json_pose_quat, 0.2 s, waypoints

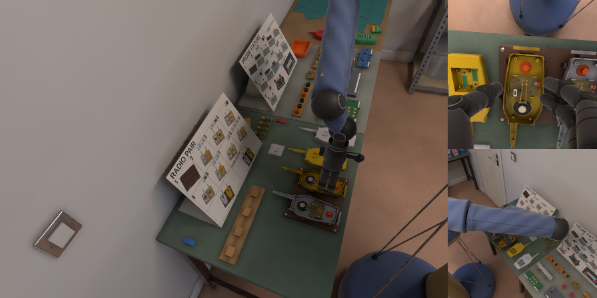R 433 -227 64, 1 1 -100, 18 98 1, 64, tips 0 -44 176, 15 44 178, -15 41 178. Base. Camera 541 371 979, 26 -57 -78, -96 -24 -15
{"arm": {"position": [0.433, -0.227, 0.064], "rotation": [0.005, 0.089, 0.996, 0.004], "gripper": 0.064, "thumb": [0.000, -0.044, 0.176], "index": [0.015, 0.044, 0.178], "middle": [-0.015, 0.041, 0.178]}, "base": [0.000, 0.000, 0.000]}

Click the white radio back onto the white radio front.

{"arm": {"position": [0.427, -0.275, 0.075], "rotation": [-0.002, 0.089, 0.996, 0.001], "gripper": 0.094, "thumb": [0.000, -0.059, 0.176], "index": [0.015, 0.058, 0.178], "middle": [-0.015, 0.058, 0.178]}}
